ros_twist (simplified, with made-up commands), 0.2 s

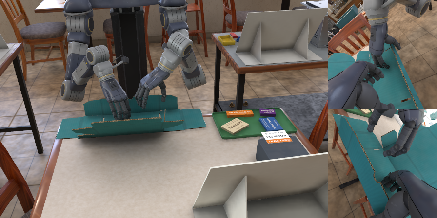R 458 -51 775, -6 -4 -100, 85 52 -7, 77, tips 16 1 125, 22 93 126, 4 93 125, -13 89 122, -27 91 109. L 495 76 837, -1 4 -100, -15 99 5, 64, tips 15 -7 124, 21 -85 125, 4 -87 125, -12 -86 122, -28 -88 109. Base. Camera 1588 31 1428, -86 7 -50, 10 99 -4

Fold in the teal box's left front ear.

right_twist: {linear: {x: 0.000, y: 0.000, z: 0.000}, angular: {x: 0.00, y: 0.00, z: 0.00}}
right_gripper: {position: 0.079}
right_thumb: {thumb_x: -0.001, thumb_y: -0.008, thumb_z: 0.001}
right_index: {index_x: 0.000, index_y: 0.000, index_z: 0.000}
right_middle: {middle_x: 0.000, middle_y: 0.000, middle_z: 0.000}
right_ring: {ring_x: 0.000, ring_y: 0.000, ring_z: 0.000}
right_little: {little_x: 0.000, little_y: 0.000, little_z: 0.000}
left_twist: {linear: {x: -0.053, y: 0.049, z: 0.068}, angular: {x: -0.08, y: 0.04, z: 0.69}}
left_gripper: {position: 0.058}
left_thumb: {thumb_x: 0.000, thumb_y: -0.008, thumb_z: 0.000}
left_index: {index_x: 0.000, index_y: 0.000, index_z: 0.000}
left_middle: {middle_x: 0.000, middle_y: 0.000, middle_z: 0.000}
left_ring: {ring_x: 0.000, ring_y: 0.000, ring_z: 0.000}
left_little: {little_x: 0.000, little_y: 0.000, little_z: 0.000}
cmd_vel: {linear: {x: 0.000, y: 0.000}, angular: {z: 0.00}}
